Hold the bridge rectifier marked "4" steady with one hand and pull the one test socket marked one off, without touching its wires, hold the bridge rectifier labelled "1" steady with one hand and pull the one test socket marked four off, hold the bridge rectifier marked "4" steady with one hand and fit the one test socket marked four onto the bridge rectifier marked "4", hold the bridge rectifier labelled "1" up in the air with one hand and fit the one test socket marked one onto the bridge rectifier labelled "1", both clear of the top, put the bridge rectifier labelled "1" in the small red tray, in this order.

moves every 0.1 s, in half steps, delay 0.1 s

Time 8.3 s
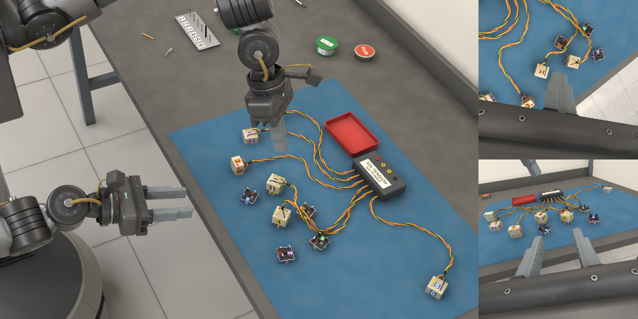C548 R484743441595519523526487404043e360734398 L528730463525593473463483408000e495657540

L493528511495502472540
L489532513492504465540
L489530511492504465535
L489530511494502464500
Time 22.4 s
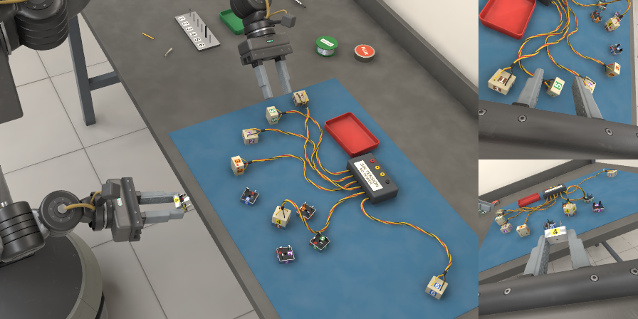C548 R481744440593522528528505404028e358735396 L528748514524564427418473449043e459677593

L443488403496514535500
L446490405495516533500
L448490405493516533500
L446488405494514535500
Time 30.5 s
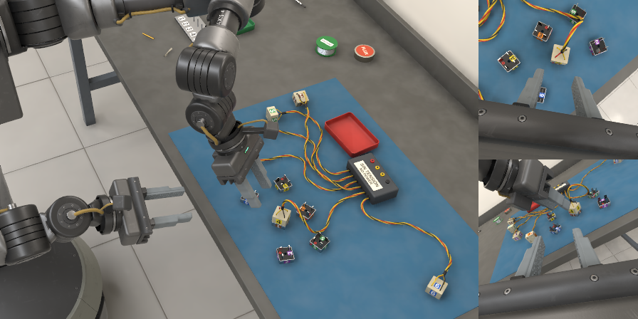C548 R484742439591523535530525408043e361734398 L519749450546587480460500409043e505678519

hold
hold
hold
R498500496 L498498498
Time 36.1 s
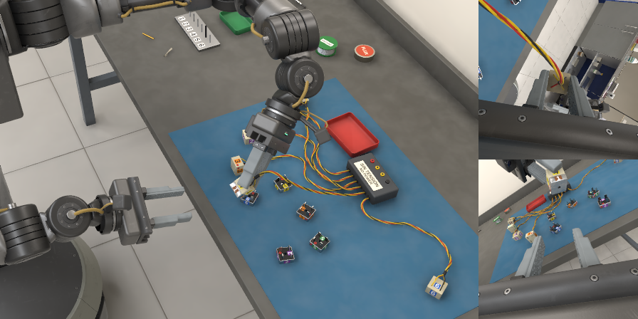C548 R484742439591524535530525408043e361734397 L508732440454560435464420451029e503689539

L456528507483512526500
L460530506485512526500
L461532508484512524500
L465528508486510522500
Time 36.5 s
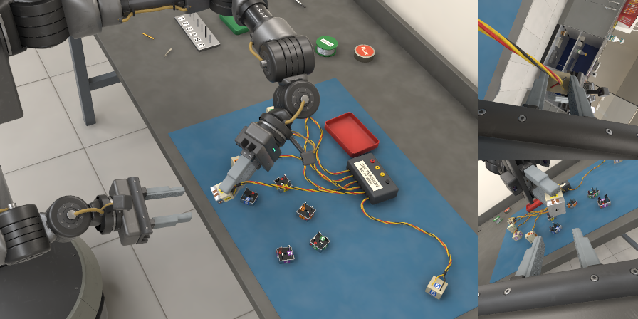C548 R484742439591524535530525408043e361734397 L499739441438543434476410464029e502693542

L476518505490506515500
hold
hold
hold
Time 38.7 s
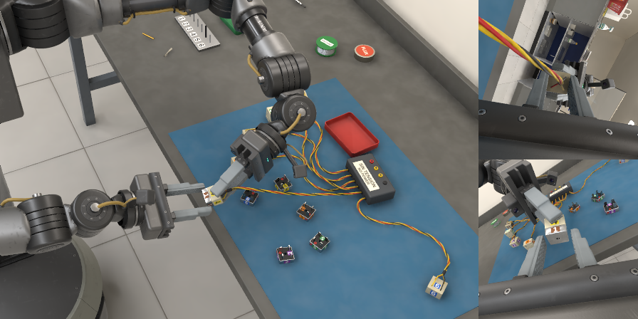C548 R493743443590524536530525408038e369726403 L497741442434535434482407469029e502694542

hold
R498500500500498500462
hold
hold
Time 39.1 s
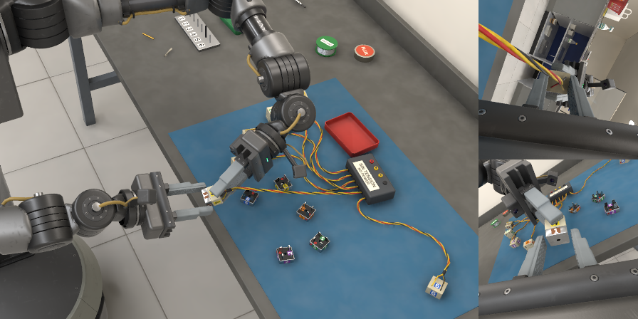C548 R493743443590524536530525408035e369726403 L497741442434535434482407469029e502694542

L498498500
hold
hold
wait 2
L510496503500500498500
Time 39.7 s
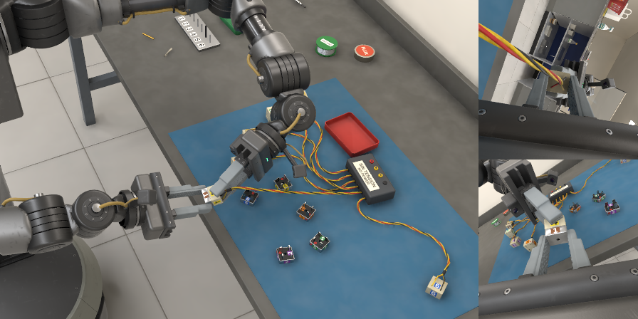C548 R493743443590524536531525408028e369726403 L497741442434535434482407469029e502694542

L521494508
L527494511
L531494511500496496500
L536492512
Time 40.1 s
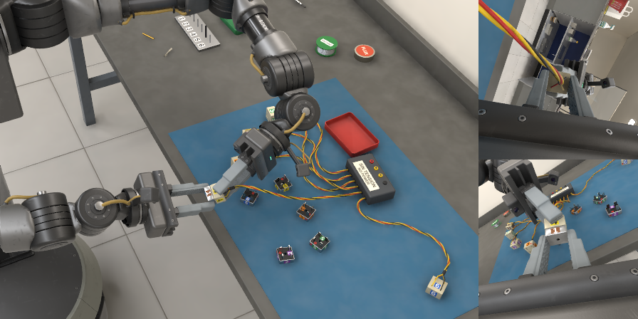C548 R495742444590523536530525408028e370726404 L499740443433536435481407469029e502693541

L536492512
R491498495500500500500 L525494509502498498500
L515496506502500498500
L509498505
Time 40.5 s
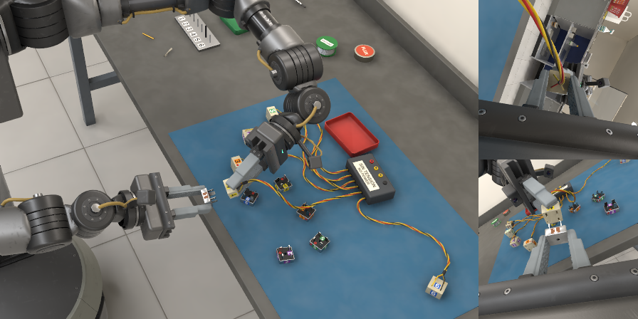C548 R493743442590524536530525408028e369726403 L505739445435537433479407468029e502693541

R500500502
hold
hold
R483488492503492490500 L508506495507494487500
R466476484508484479500 L517514492513490474500
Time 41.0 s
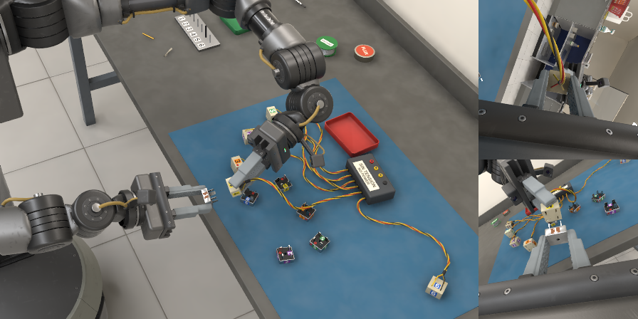C548 R493742443590523537531525408028e368727402 L506739445436538433479408468029e502692541

R455470475511480473500 L521516492517490468500
R453470477509480471500 L519514492517490468500
R455470479509480471500 L522516496517488468500
R460472482509482475500 L522516498517488468500
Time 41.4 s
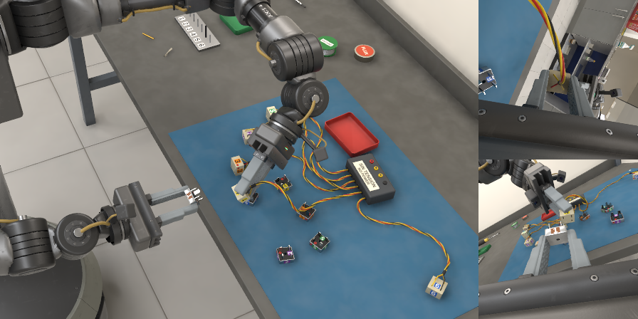C548 R484737438587503550548523415028e359732395 L510743444452559435462419455029e502691541

R474484487506488485500 L522514496517488468500
R489494493 L521516494517490470500
R498498500500498498500 L522516496517490470500
Re500500500 L520516496517488468500e503484490
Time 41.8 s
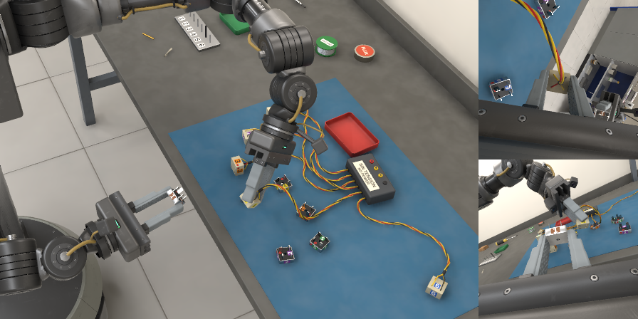C548 R479734435583494556556521420028e357733394 L515746443472575440450435443029e503689540

L520516498517488468500
L520516498517488468500
L516520500517488470500
L516518498517490470500
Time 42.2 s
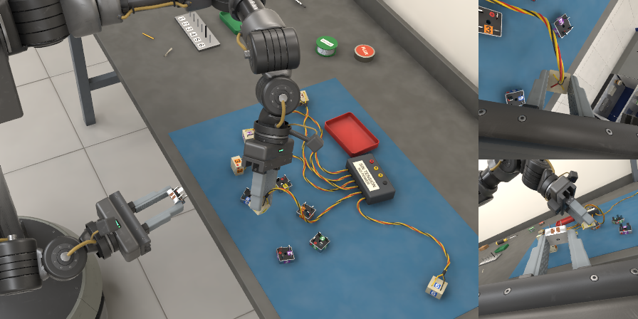C548 R479734436583493556556521420028e357733394 L519750443496586448443455431029e503687536

R500500500 L516518500517490468500
L514518500517488468500
L512520503517488468500
L512518503517488470500
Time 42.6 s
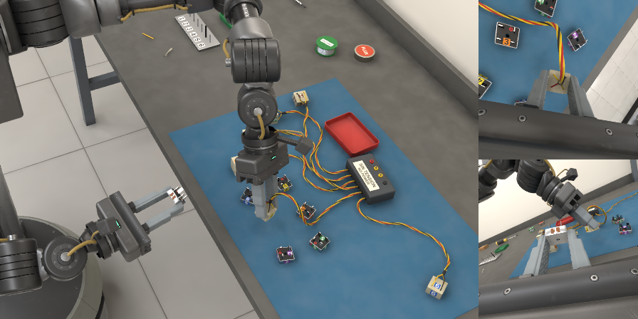C548 R480734436583494556556521420028e357733394 L523754443519589460441477422029e505684530

L512520503517488470500
L510522503517490470500
L506526501510494481500
L504524500
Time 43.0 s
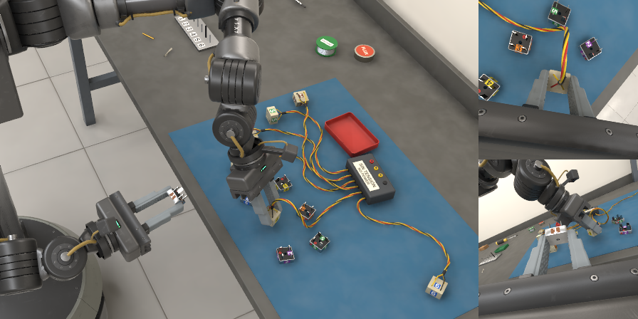C548 R480734436583494556556521420028e357733394 L525758443540587472445499417029e506683520

L500518502
L500510502500500500515
hold
hold
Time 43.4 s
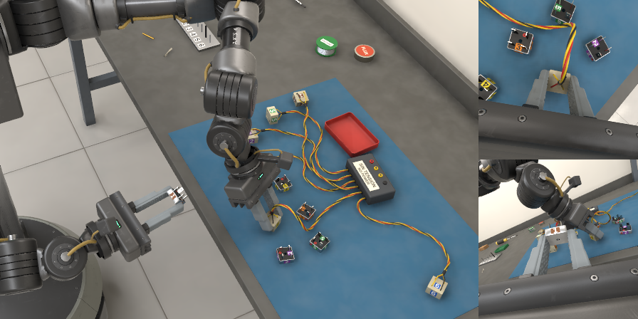C548 R480734436583494556556521420028e357733394 L525762443542587473445500416040e506684519

hold
hold
hold
L471480515496502504500
L447462530491504511500
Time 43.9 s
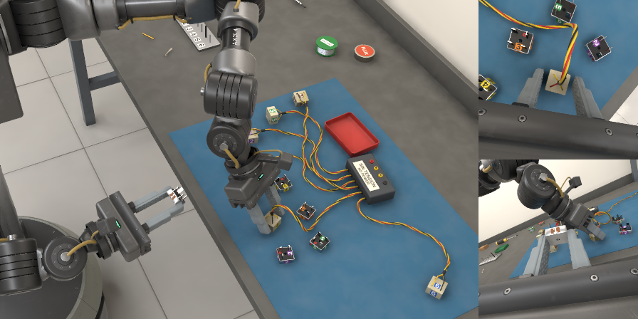C548 R480734436583494556556521420028e357733394 L525762444541587473445500416044e506684521

L442454526484506518500
R498498502 L453456513480506524500
L458458500477506529500
L457458495477508529500
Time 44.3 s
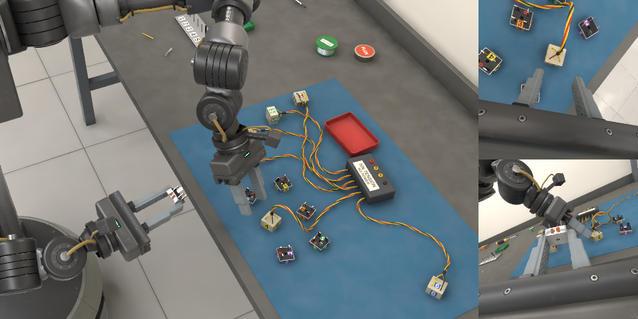C548 R479734436583494556556521420028e357733394 L514752448528588461444482419044e503686536

L453458491477508529500
L453458489477508529500
L453458489477508529500
L455460489477508527500
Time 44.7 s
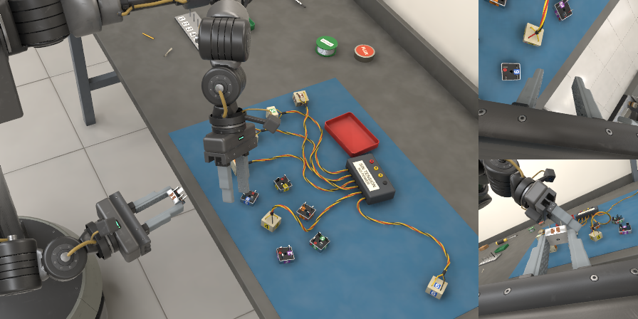C548 R479734436583493556556521420028e357733394 L504744446508583446446458427044e501690545

L455458489477508527500
L453458489477508529500
L452456487477508529500
L452458487477508529500
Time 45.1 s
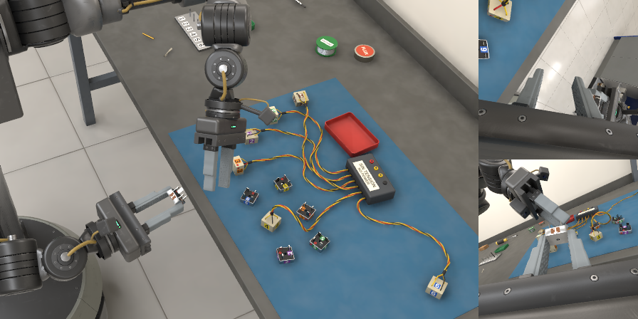C548 R480734436583494556556521420028e357733394 L495735444489573432452436439044e498693552

L455458489477508529500e486522524
L457460491479508526500e486526522
L471474495486504518500
L490490497495502507500
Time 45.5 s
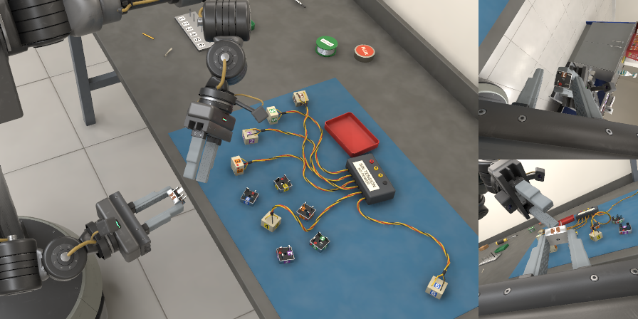C548 R480734436583494556556521420028e357734394 L486727441473558423463420453044e496698556

hold
hold
hold
hold
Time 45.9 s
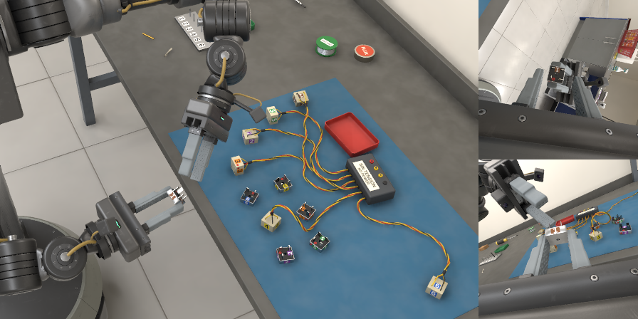C548 R480734436583494556556521420028e357734394 L485726441472557423464419454044e496697556

L484516484498500500494
L472532467
L474534463
L483524472
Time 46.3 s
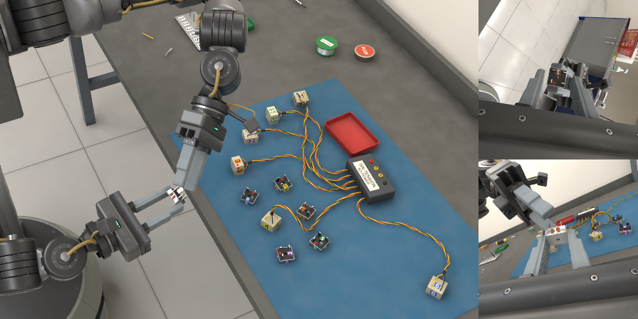C548 R480734436583494556556521420028e357734394 L482731436472556422464419454038e498695553

L491510487
L496502496
hold
L500500500500500500462
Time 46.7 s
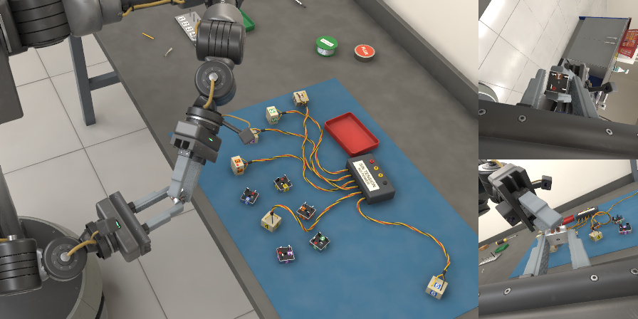C548 R480734436583494556556521420028e357734394 L480733434472556422464419454038e498694551

hold
hold
hold
hold
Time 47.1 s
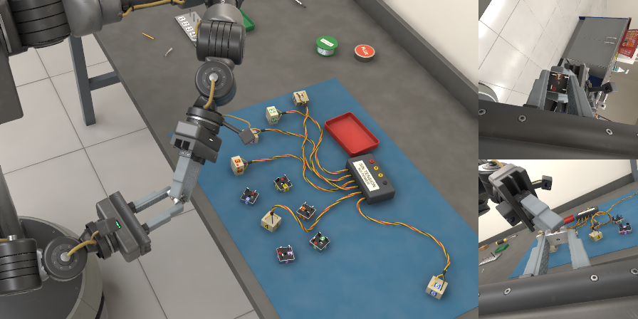C548 R480734436583494556556521420028e357734394 L480733434472556422464419454028e498695551

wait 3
R500500500500500500515
hold
hold
R498498500
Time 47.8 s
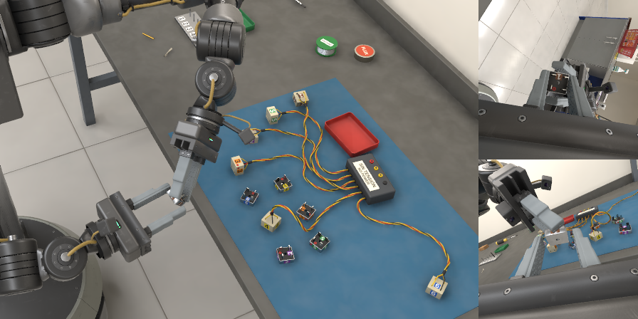C548 R480734436583494556556521420043e357734394 L481733434472556422464419454028e498695551

R489502495498500498500 L513496507505500491500
R474508485491500495500 L538490516512498479500
R466514480483500494500 L556490520517496470500
R468512483477500492500 L564498515518496466500
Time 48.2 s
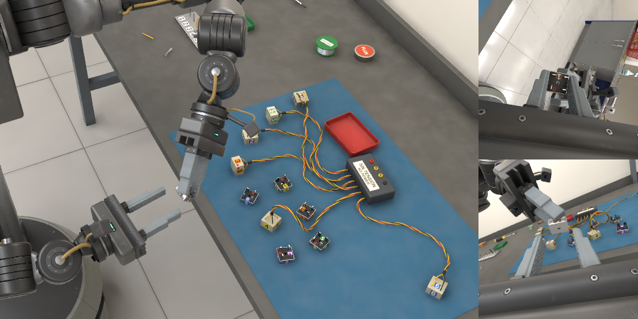C548 R475735433583495556556514419043e353734390 L487732437480564426455427449028e499693550

R477514490475500491500 L567512503520498466500
R485518496475498491500 L563528489520498466500
R490516497479498492500 L556540480520496464500
L550544475520496464500e517464434
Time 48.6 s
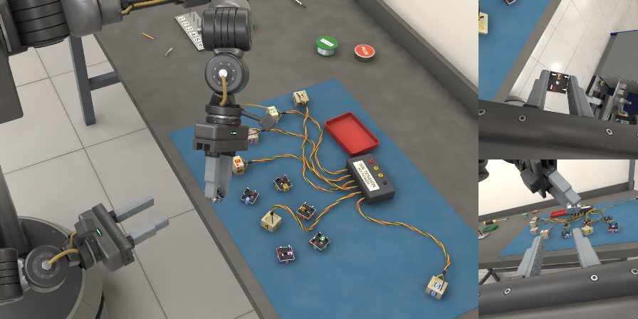C548 R472738432582499557557496418043e350732386 L500736436499577436441448439028e502688541

L543546471518496464500e515460432
L543546471518496464500e514468424
R500502500 L542550475518496464500e512478420
L540554478520496466500e509482419
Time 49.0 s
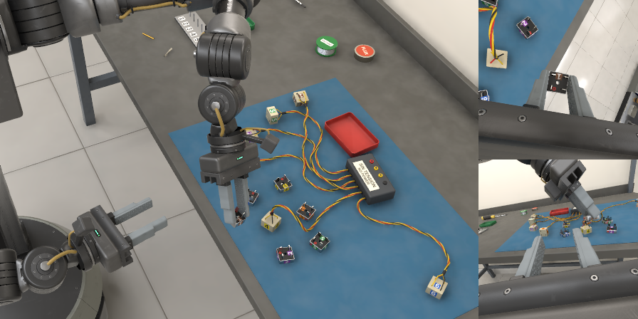C548 R471739432582499557557495418043e350731386 L509746430520583447432473432028e505681526

L536556482518498466500e505488419
L533558486518498466500e502492425
L523552493513498472500
L514542499508498485500
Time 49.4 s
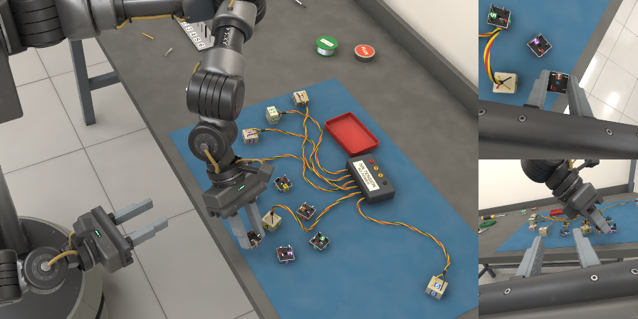C548 R472739432582499557557495418043e350732386 L516758427540582458430498429028e506680512

L506528499
L502516500
L500506500500500500515
hold
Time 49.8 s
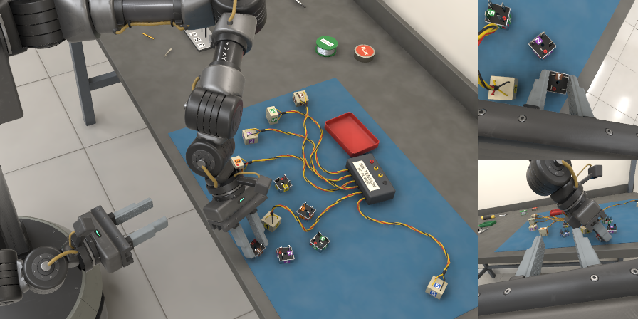C548 R472739432582499557557495418043e350732386 L517762427542582460430500428033e506681509

hold
hold
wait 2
L489462511500502500500
L476426525500504500500
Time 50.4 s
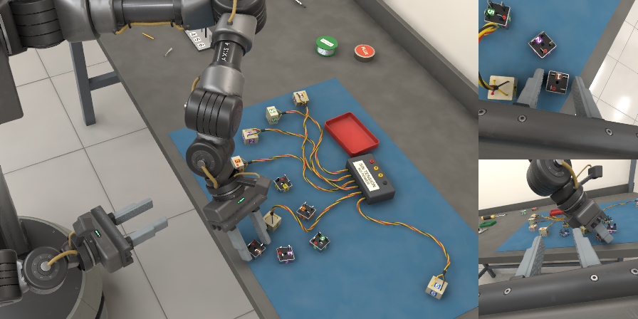C548 R472739432582499557557495418043e350732386 L517760428541582460430500429043e506680510

L462418540498510498500
L458436555500514500500
L486464572500516500500
L519488584500516500500
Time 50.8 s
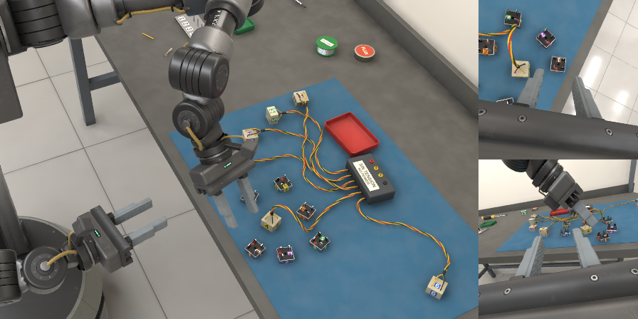C548 R471739432582499557557495418043e350732386 L510746438538581456424500435043e505679525

L542502590500516502500
L550504589502516502500
L553506585502516500500
L553506581500514500500
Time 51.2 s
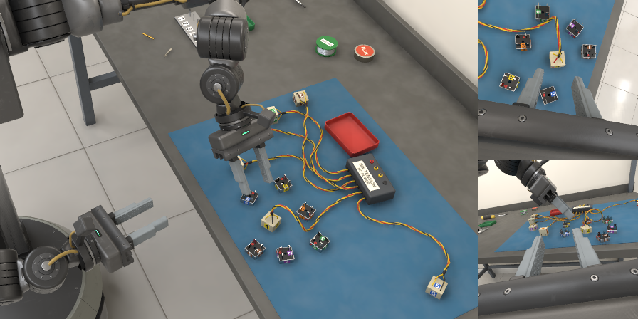C548 R472739432582500557557495418043e350732386 L520747457532582452417500445043e499694551

L555506581500514500500e460562573
L550504575500514500500e464552556
L531504549500510500500e477528533
hold
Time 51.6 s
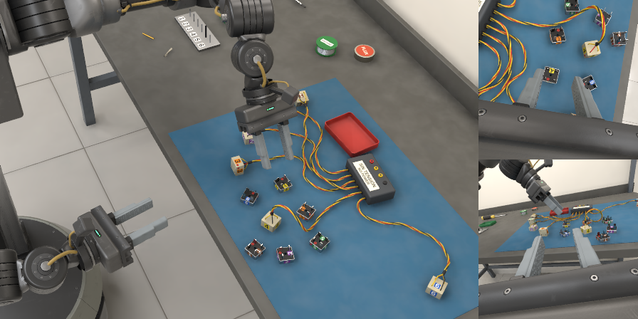C548 R472739432582500557557495418043e350732386 L530748472527581449412499453043e491704563

L500500500
hold
L500502498
L505524491500502498500
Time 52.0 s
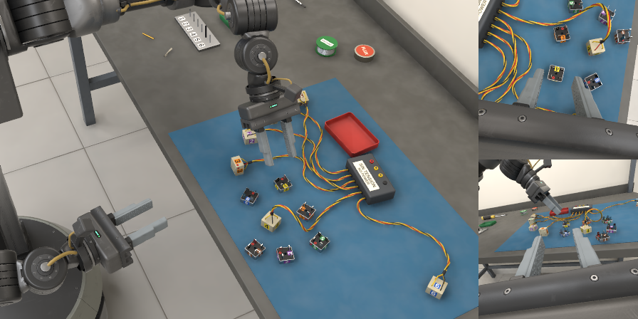C548 R472739432582499557557495418043e350732386 L530748472527582449412500453043e491704563

L508548483500504498500
L508556481500504500500
L508546483
L507536487500502500500
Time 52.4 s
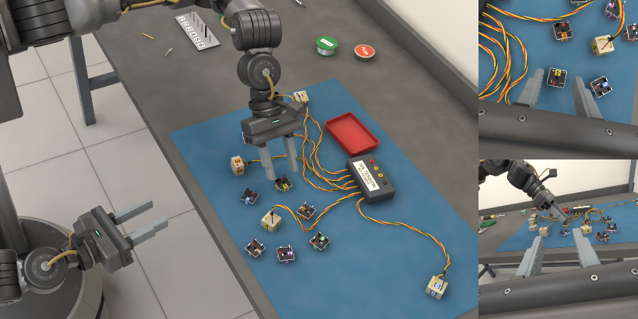C548 R472739432582499557557495418043e350732386 L532758468526582448411500455043e492703561

L505528491
L502514496
hold
hold
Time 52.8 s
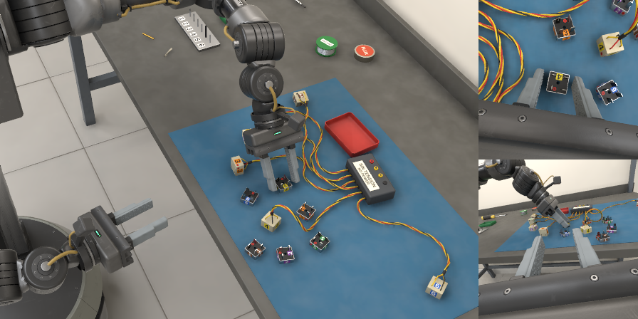C548 R472739432582499557557495418043e350732386 L532762467526582448411500455043e493702560

L498500500500500500460
L500500500500500500460
L500500500500500500460
L500498500500500500460
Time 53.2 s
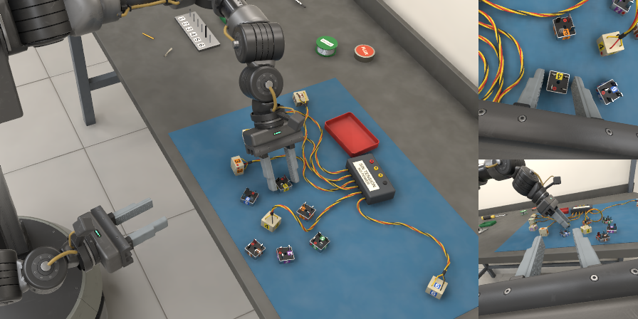C548 R472739432582499557557495418043e350732386 L532762467526582448411500455029e493702560

hold
hold
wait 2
R503498490509502505500 L485468490495498511500
R508498479517504510500 L472438479490496521500
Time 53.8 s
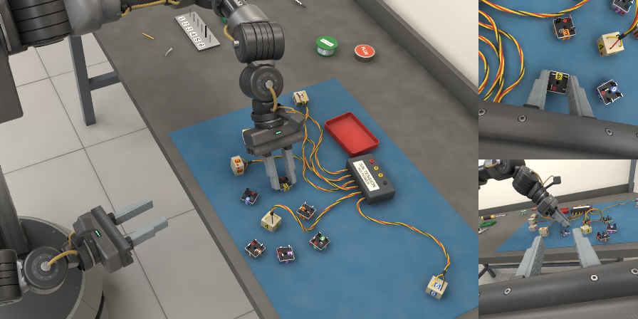C548 R472739432582499557557496418043e350732386 L532762467525582448411499455028e493702560

R509498475522506514500 L456434468489494529500
R509496475521506512500 L445448460487494534500
R506498483513504509500 L441462454486494534500e510492483
L439470452486496534500e507496487
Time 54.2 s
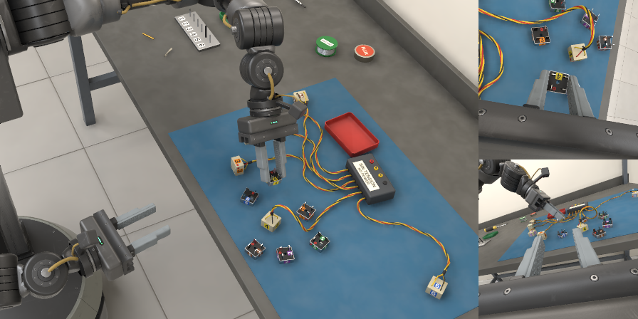C548 R474738427584499554554513417043e351733387 L523750460510581442415477452028e495699557

R500498500500500500500 L437474452486496534500e505494489
L435476453486494534500e505496489
L432478451486494536500
L435480453486494534500
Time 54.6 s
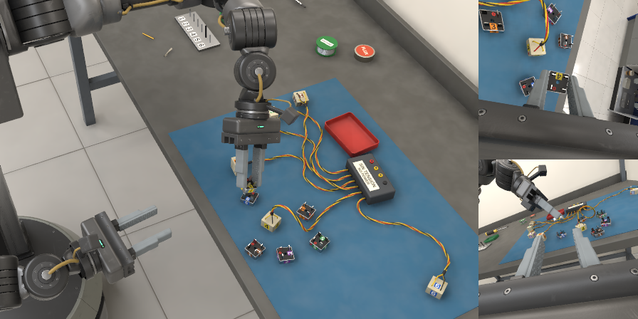C548 R474738426584499554553514417043e351733387 L509744450494575434426452453028e496698555

L437480452484494534500
L437478452484494534500
L435478453484496536500
L437476452486494534500
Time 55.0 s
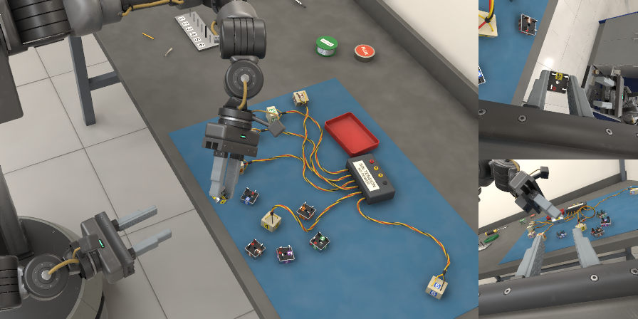C548 R474738426584499554553514417043e351733387 L496740440480564426443431456028e498696553

L437476452486494534500
L441478456485494532500
L461486472490496521500
hold
